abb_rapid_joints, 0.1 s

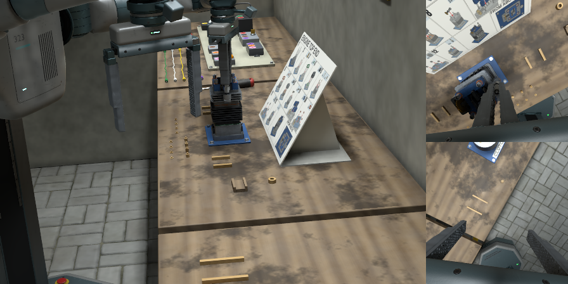R joints 116 36 -107 52 -72 102 -124, 732 -405 348, 0 1 -100, -64 -77 0, 128. L joints 90 59 -77 117 -84 102 -114, 520 323 193, -1 0 -100, 12 -99 0, 9. Torso joints 659. Base. Camera 1329 -1380 734, -42 83 -36, 90 43 -6
T_ROB_R: MoveAbsJ [116.3,35.6,-106.6,52.3,-72.4,102.1,-124.4], vmax, fine, tool0;
T_ROB_R: g_MoveTo 128.0;
T_ROB_L: MoveAbsJ [89.9,58.7,-76.5,117.2,-83.6,102.0,-114.0], vmax, fine, tool0;
T_ROB_L: g_MoveTo 9.5;
Set_torso [659.0];
Set_base [0.0,0.0,0.0];

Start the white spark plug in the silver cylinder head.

T_ROB_R: MoveAbsJ [116.3,35.6,-106.6,52.4,-72.5,102.0,-124.3], vmax, fine, tool0;
T_ROB_L: MoveAbsJ [88.7,58.5,-74.9,117.4,-84.1,103.0,-151.2], vmax, fine, tool0;
T_ROB_L: g_MoveTo 0.2;
Set_base [0.1,0.0,0.0];
